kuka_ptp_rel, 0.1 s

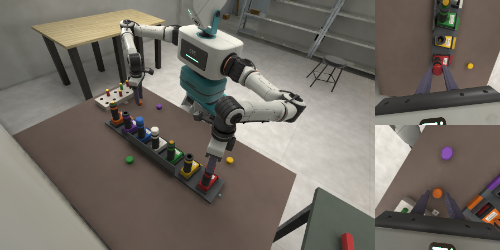R joints 92 47 -102 120 -94 80 -61, 382 -181 37, -1 0 -100, 72 69 -1, 50. L joints 103 74 -87 89 -87 105 -46, 436 476 188, -1 0 -100, -88 -48 0, 32. Torso joints 299. Base. Camera 779 674 747, -50 -51 -70, -77 63 9

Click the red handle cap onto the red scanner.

R: PTP_REL {A1 -0.73, A2 -0.16, A3 -0.40, A4 -0.39, A5 -0.83, A6 -0.61, A7 -0.07}
L: PTP_REL {A1 -0.69, A2 0.33, A3 -0.21, A4 0.39, A5 -0.16, A6 -0.87, A7 0.01}
L: GRIP(22.9)
